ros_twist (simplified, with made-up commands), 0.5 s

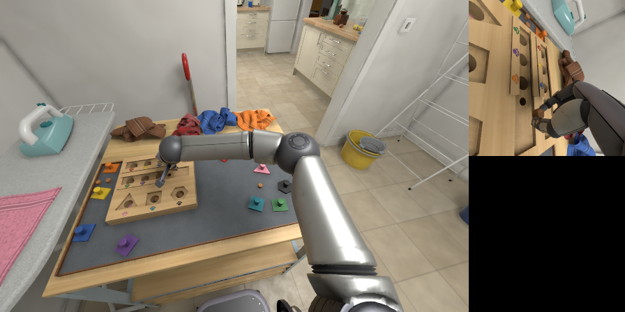R 559 114 926, 19 -15 -97, 73 68 4, 5, tips 13 26 104, 13 51 106, 6 37 58, -8 35 51. Base. Head -12 47. Camera 129 -18 1400, 67 -15 -73, -21 -98 0

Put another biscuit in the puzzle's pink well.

twist: {linear: {x: -0.138, y: 0.218, z: -0.007}, angular: {x: -0.27, y: -0.25, z: 0.05}}
gripper: {position: 0.000}
thumb: {thumb_x: 0.000, thumb_y: 0.000, thumb_z: 0.000}
index: {index_x: 0.000, index_y: 0.000, index_z: 0.000}
middle: {middle_x: 0.000, middle_y: 0.000, middle_z: 0.000}
ring: {ring_x: 0.000, ring_y: 0.000, ring_z: 0.000}
cmd_vel: {linear: {x: 0.000, y: 0.000}, angular: {z: 0.000}}
head: {pan: 0.00, tilt: 0.00}
